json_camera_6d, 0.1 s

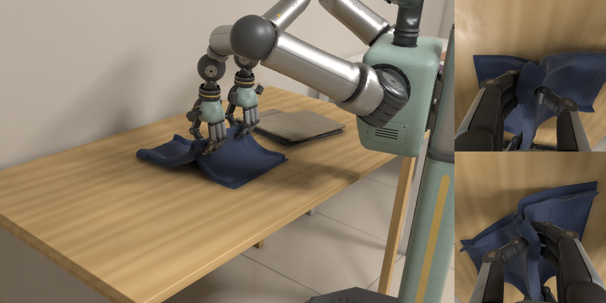R 36 -63 1790, -9 91 40, 81 30 -50, 5, tips 0 -8 142, 23 9 144, 0 15 146, -23 10 145. L -62 -13 1659, -9 91 41, -81 -31 51, 5, tips 0 8 141, 23 -10 145, 0 -15 146, -23 -10 145. Base. Camera 721, 6 -92 -39
{"right": {"position": [0.036, -0.063, 1.790], "rotation": [0.578, -0.284, 0.765, 0.811, 0.302, -0.500], "gripper": 0.005, "thumb": [0.000, -0.008, 0.142], "index": [0.023, 0.009, 0.144], "middle": [0.000, 0.015, 0.146], "ring": [-0.023, 0.010, 0.145]}, "left": {"position": [-0.062, -0.013, 1.659], "rotation": [-0.585, 0.288, -0.758, -0.807, -0.306, 0.506], "gripper": 0.005, "thumb": [0.000, 0.008, 0.141], "index": [0.023, -0.010, 0.145], "middle": [0.000, -0.015, 0.146], "ring": [-0.023, -0.010, 0.145]}, "base": [0.000, 0.000, 0.000]}

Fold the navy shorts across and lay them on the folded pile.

{"right": {"position": [0.038, -0.082, 1.782], "rotation": [0.577, -0.284, 0.765, 0.810, 0.319, -0.492], "gripper": 0.000, "thumb": [0.000, 0.012, 0.130], "index": [0.023, 0.000, 0.140], "middle": [0.000, -0.001, 0.140], "ring": [-0.023, -0.001, 0.140]}, "left": {"position": [-0.061, -0.030, 1.652], "rotation": [-0.585, 0.288, -0.758, -0.805, -0.323, 0.498], "gripper": 0.000, "thumb": [0.000, -0.011, 0.130], "index": [0.023, 0.000, 0.140], "middle": [0.000, 0.001, 0.140], "ring": [-0.023, 0.001, 0.140]}, "base": [0.000, 0.000, 0.000]}
